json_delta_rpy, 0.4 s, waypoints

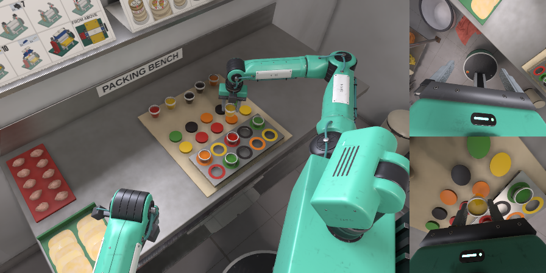R 446 -544 98, 0 0 -100, -96 -27 0, 48. L 482 134 261, 0 0 -100, 0 -100 0, 110. Base. Camera 261 348 1083, 19 -57 -80, -94 -35 3

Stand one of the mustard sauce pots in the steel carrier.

{"right": {"position": {"x": -150.6, "y": 14.3, "z": 9.5}, "rotation": {"roll": 0.3, "pitch": 0.4, "yaw": 0.0}, "grip": 0.38}, "left": {"position": {"x": -0.2, "y": 0.0, "z": 0.1}}, "base": {"forward": -0.1, "left": 0.1, "turn_left": 0.0}}
